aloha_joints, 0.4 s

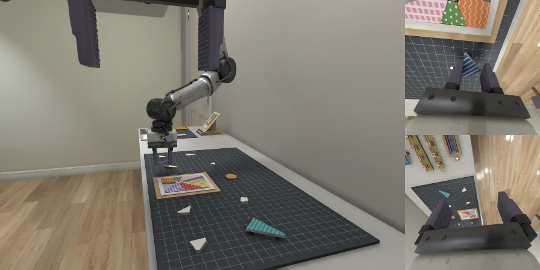R joints 55 -7 -51 53 36 -96 44, 600 50 338, 0 0 -100, 0 -100 0, 94. L joints -21 25 -55 102 -5 -70 55, 77 113 55, 1 0 -100, -10 -100 0, 37. Torso joints 711. Base. Camera 821 32 314, -93 28 -22, 28 96 1
[-0.368, 0.438, -0.962, 1.789, -0.081, -1.230, 0.956, 0.40, 0.955, -0.125, -0.895, 0.921, 0.637, -1.675, 0.769, 1.00, 0.711, 0.000, 0.000, 0.000]

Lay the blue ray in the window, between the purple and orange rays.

[-0.062, 0.459, -1.117, 1.700, 0.145, -1.264, 0.419, 0.38, 0.954, -0.124, -0.895, 0.922, 0.637, -1.676, 0.769, 1.00, 0.711, 0.000, 0.000, 0.000]
